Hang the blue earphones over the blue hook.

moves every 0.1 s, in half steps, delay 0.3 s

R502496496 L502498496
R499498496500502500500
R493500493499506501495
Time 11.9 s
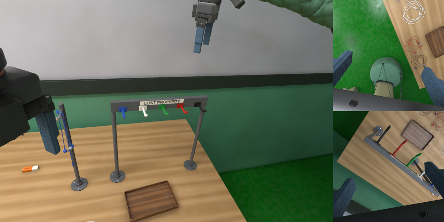C533 R533544415500600500462500408110e658512424 L456558291500600500538500592110e511521176

R485506489496512501500
R477510486493518501496
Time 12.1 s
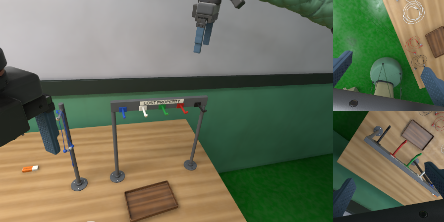C533 R533544415500600500462500408110e658512424 L456558291500600500538500592110e511521176

R467516482490524501500
R460518480487530501495 L501498499
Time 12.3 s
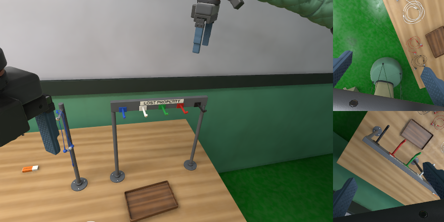C533 R532544414500600499459499409105e658512424 L457558291500600500538500592110e511521176

R454520480487534501500e442500488
R453522478487534501495e442500488
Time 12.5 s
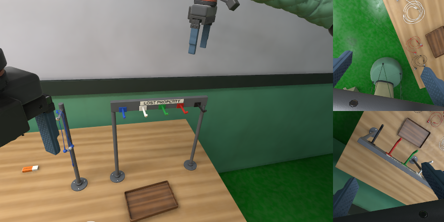C533 R528546413499600495450495413101e654513424 L456558291500600500538500592110e511521176

R454520477486534502500e444504489
R454520477486536502495e442518496 L503496494
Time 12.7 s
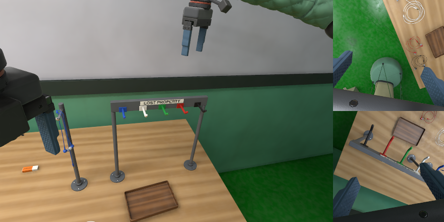C533 R524548412499600491443492418096e652513423 L456558291500600500538500592110e511521177

R453522478486534502500e442526499
R451522480486534502495
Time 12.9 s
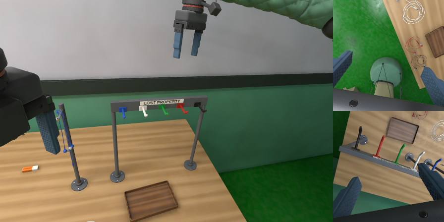C533 R518551409497599486431487429091e647512422 L456558291500600500538500592110e511521177

R453522478486534502500
R453520478486534502495
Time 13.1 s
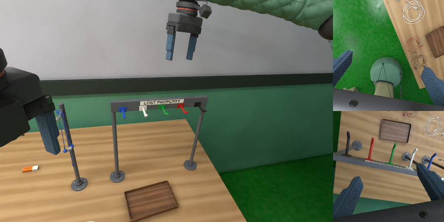C533 R514553407495598482424485437086e645513422 L457558291500600500538500592110e511521177

R451520477486534502500
R453518478487536501495
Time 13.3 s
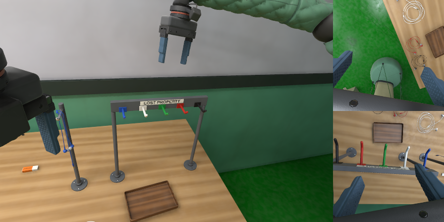C533 R509556406492597478417481447081e641515422 L456558291500600500538500592110e511521176

R451520480487536501500e450510487
R451520480486534502495e450508487
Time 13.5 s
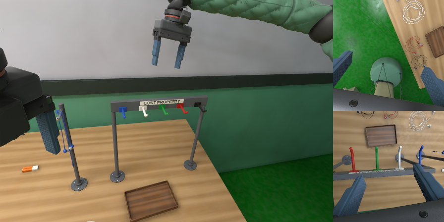C533 R503558404489596474412478459076e638516422 L456558291500600500538500592110e511521177

R451520480486534502500
R453522481486534502495
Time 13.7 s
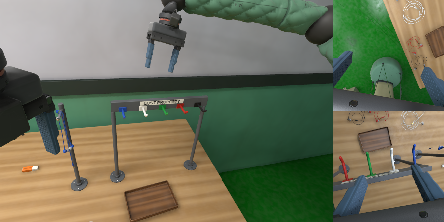C533 R498561402485595471407477472071e635517421 L456558291500600500538500592110e511521176

R453520481487534504500
R451520480489534502495e449536498
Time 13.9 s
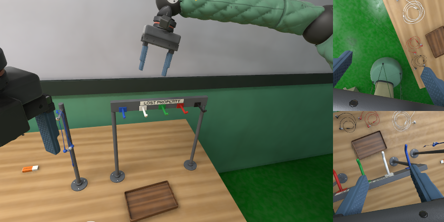C533 R493563400481593469404475485066e632517420 L456558291500600500538500592110e511521176

R451518480487534501500e449540498
R451522482486534502495
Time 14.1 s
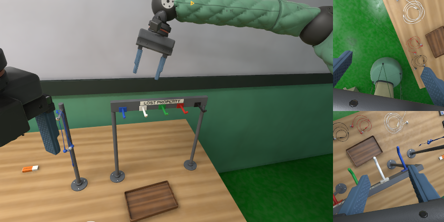C533 R486567398475591466403474501061e628518419 L456558291500600500538500592110e511521176

R451518482486534502500
R451520480486536502495
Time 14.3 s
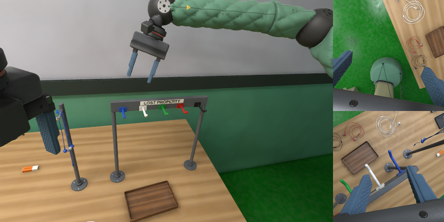C533 R482569396472590466404474511056e627520420 L457558291500600500538500592110e511521176

R453520481487534501500
R453520481487534501495
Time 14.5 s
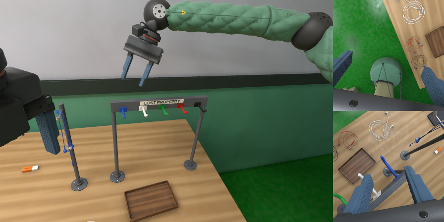C533 R477571395467588465406475524051e624522420 L456558291500600500538500592110e511521176

R451520482487534504500e450508478
R451520482487534504500
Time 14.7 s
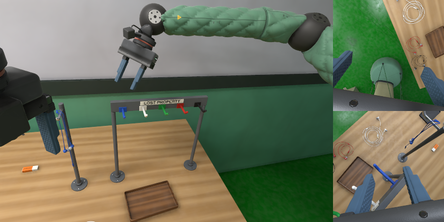C533 R470574393462585465411477540046e620523418 L457558291500600500538500592110e511521176

R453518484487534501500e449518479
R453518484487534501495e448532485
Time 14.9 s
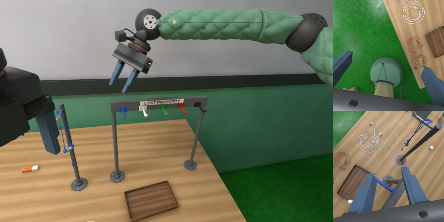C533 R466576392458584465416478549041e618523417 L457558291500600500538500592110e511521176

R453522484486536502500e445532485
R453522484486534502500
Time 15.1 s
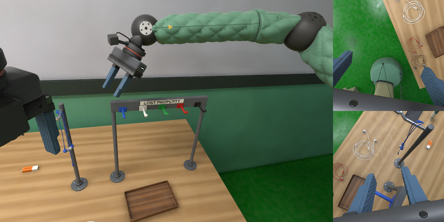C533 R461578390454582467422480560041e615523415 L456558291500600500538500592110e511521176

R453520484486534502500
R453520484489534502496
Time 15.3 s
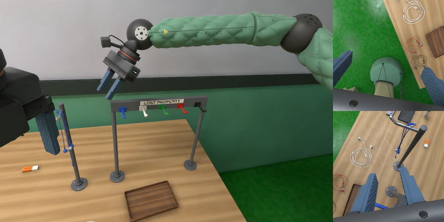C533 R456581389450581469431484570036e612524414 L456558291500600500538500592110e511521176

R454520485489536502500e442524472
R453518484489536502500e442536478
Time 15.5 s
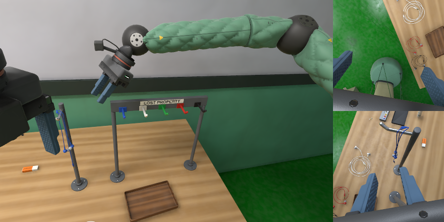C533 R451584387446579471440488579036e609525413 L456558291500600500538500592110e511520176

R459518488487532501500e443536476
R462514488489528502500e445522469
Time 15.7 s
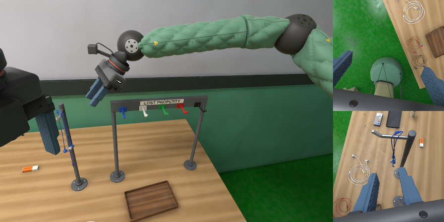C533 R445586386442577475451491586032e605524410 L456558291500600500538500592110e511520176

R473512492493520501500e454520474
R483504494496514501500e461524481
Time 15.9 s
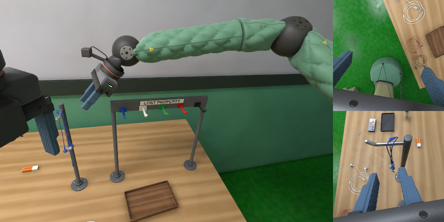C533 R439589384438576479464496593032e600526407 L456558291500600500538500592110e511521176

R493500495
hold
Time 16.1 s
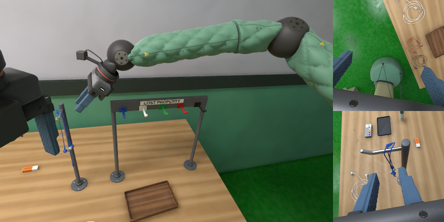C533 R436590384437575481470499596032e599526406 L456558291500600500538500592110e511521176

R503496500
hold
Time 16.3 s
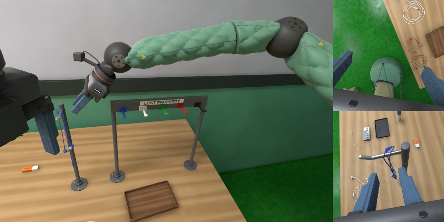C533 R435591383436575483474500597032e597526404 L456558291500600500538500592110e511520176

hold
hold
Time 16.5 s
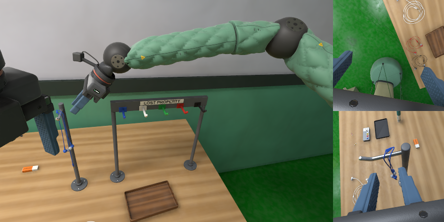C533 R434591383436575483474500597032e596526404 L456558291500600500538500592110e511521176

R503496497
R506492497
hold
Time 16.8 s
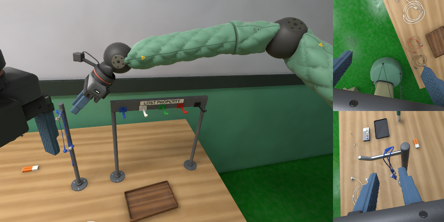C533 R434591383436575483474500597032e596527404 L456558291500600500538500592110e511521176

hold
hold
hold
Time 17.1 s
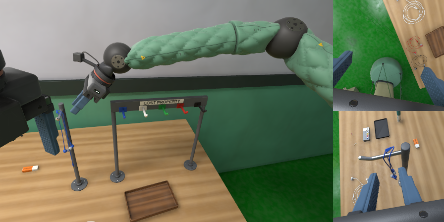C533 R435591383436575483474500597032e596526404 L456558291500600500538500592110e511521176

R497502497499502501497
R493508495499500501491
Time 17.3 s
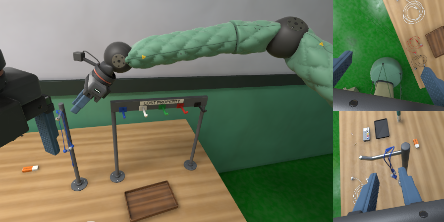C533 R435591383436575483474500597032e597526404 L456558291500600500538500592110e511521176

R485518492
R478524493
R476526492
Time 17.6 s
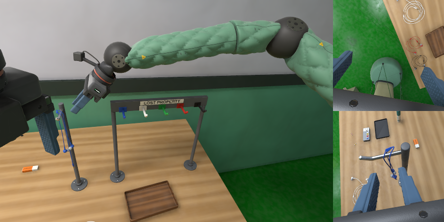C533 R434591383435574483475500597032e596526404 L456558291500600500538500592110e511521176

R478524491
R481520491
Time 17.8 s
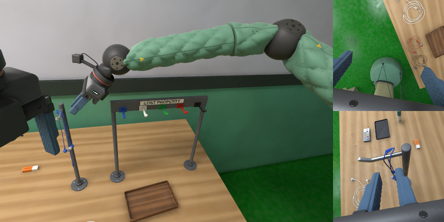C533 R432594382435574482474500597023e593529403 L456558291500600500538500592110e511521176

R485518495
R490510495
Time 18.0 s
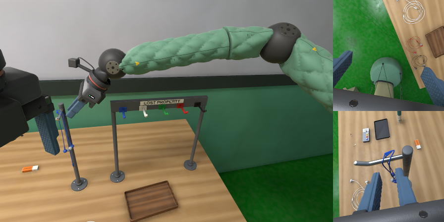C533 R430596382435574482474500597023e592531402 L456558291500600500538500592110e511521176

R496506496
R499500499
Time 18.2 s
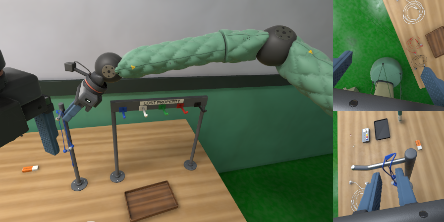C533 R427599381436574482474500597023e589533401 L456558291500600500538500592110e511521176

R501498499
hold
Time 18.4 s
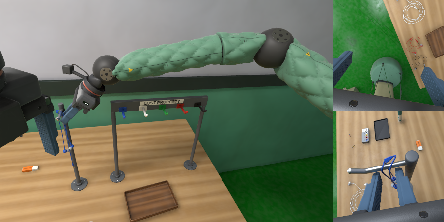C533 R426601381435574482474500597023e588534401 L456558291500600500538500592110e511521176

R503496497500500500477
R503496500
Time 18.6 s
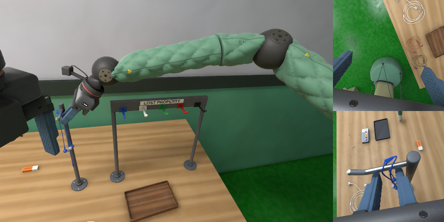C533 R426601381435574482474500597023e587535400 L456558291500600500538500592110e511521176

hold
hold
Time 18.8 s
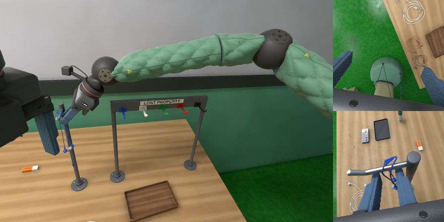C533 R425601380435574482474500597023e587535400 L456558291500600500538500592110e511521176

hold
hold
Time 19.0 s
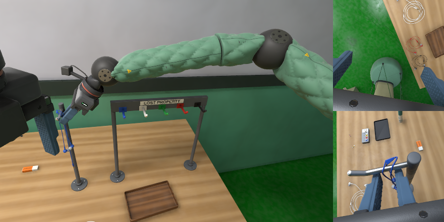C533 R425601380435574482474501597002e587535400 L456558291500600500538500592110e511521176

hold
R504492499
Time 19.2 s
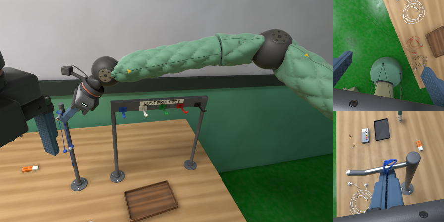C533 R425601381435574482474501597001e587535400 L456558291500600500538500592110e511521176

R508486500
R511482500
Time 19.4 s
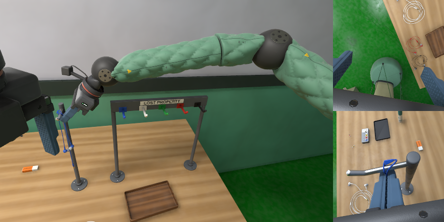C533 R425601381435574482474501597001e587535400 L456558291500600500538500592110e511521176

R511478500
R510470499501500499500
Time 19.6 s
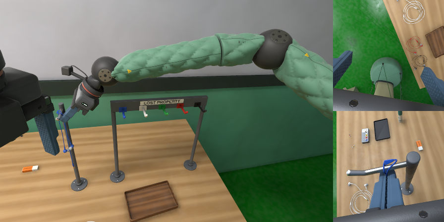C533 R426601381435574482474501597001e587535400 L456558291500600500538500592110e511521176

R507460499503500494500
R503456494505500485500
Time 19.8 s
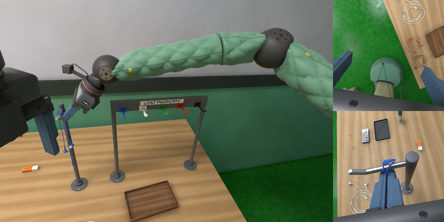C533 R426600381435574482474500597001e588534401 L456558291500600500538500592110e511521176

R500458489505500476500
R499472482507500472500
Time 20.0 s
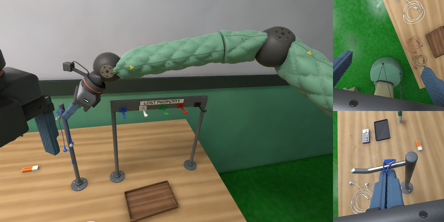C533 R427597381436575483474500597001e589532401 L456558291500600500538500592110e511521176

R500480476508500468500
R501488469510500466500
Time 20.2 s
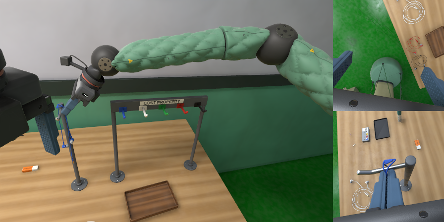C533 R427592380441579484474500597001e586529396 L457558291500600500538500592110e511521176

R503490465510500466500e420538422
R507494464511500468500e421544423
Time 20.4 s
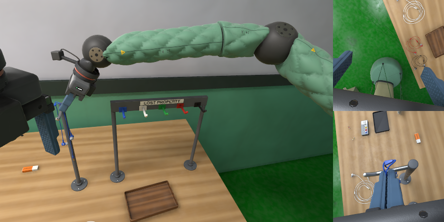C533 R427590379447584485474501597001e584529394 L456558291500600500538500592110e511521176

R513496467510500469500
R516494464507500475500
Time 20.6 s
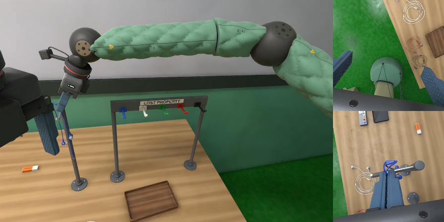C533 R427589376458590488474501597001e578528387 L456558291500600500538500592110e511521176

R517494465505500482500
R520496468503500489500
